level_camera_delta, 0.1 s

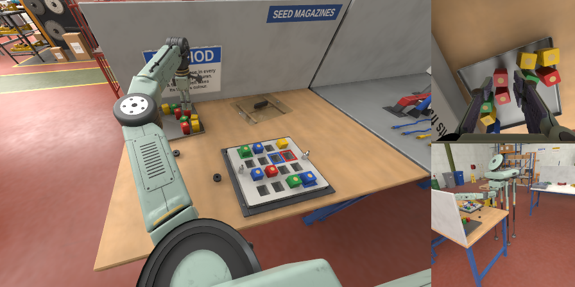R -143 404 646, 1 100 0, 0 0 -100, 41. Base. Camera 498, 0 74 68, 100 0 0

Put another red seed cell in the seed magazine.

R493500505500497501500 B500500500
